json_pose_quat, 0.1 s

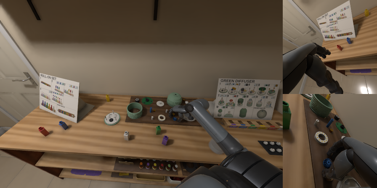R 434 -458 24, 0 0 -100, 94 34 0, 42, tips 17 17 123, 26 76 125, 6 76 124, -13 40 67. L 427 428 291, -1 1 -100, -100 0 1, 96, tips 17 13 122, 29 -106 123, 6 -107 125, -18 -107 121. Base. Head -25 38. Camera 128 -36 611, 71 -34 -62, -43 -90 0
{"right": {"position": [0.434, -0.458, 0.024], "rotation": [0.001, -0.574, -0.819, 0.000], "gripper": 0.042, "thumb": [0.017, 0.017, 0.123], "index": [0.026, 0.076, 0.125], "middle": [0.006, 0.076, 0.124], "ring": [-0.013, 0.040, 0.067]}, "left": {"position": [0.427, 0.428, 0.291], "rotation": [0.002, -0.707, 0.707, 0.005], "gripper": 0.096, "thumb": [0.017, 0.013, 0.122], "index": [0.029, -0.106, 0.123], "middle": [0.006, -0.107, 0.125], "ring": [-0.018, -0.107, 0.121]}, "base": [0.000, 0.000, 0.000], "head": [-0.440, 0.667]}

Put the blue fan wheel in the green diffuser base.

{"right": {"rotation": [0.002, -0.574, -0.819, 0.001], "gripper": 0.041, "thumb": [0.017, 0.020, 0.123], "index": [0.026, 0.075, 0.125], "middle": [0.006, 0.074, 0.124]}, "head": [-0.438, 0.667]}
